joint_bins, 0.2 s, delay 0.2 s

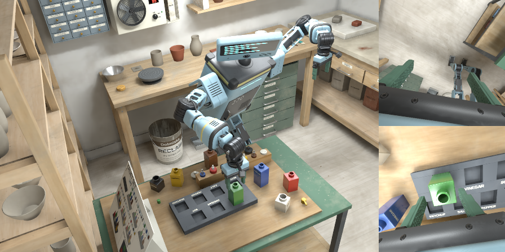R joints -27 124 41 74 113 -78 20, 551 -508 142, 0 0 -100, -22 -98 0, 66. L joints 20 117 30 121 123 -92 40, 368 364 278, 0 0 -100, 0 -100 0, 110. Torso joints 390. Base. Camera 1330 -1248 1238, -67 46 -58, 62 78 -10

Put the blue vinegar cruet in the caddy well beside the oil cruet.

129 130 135 147 125 129 81 152 128 128 128 128 128 128 128 255 128 128 128 128
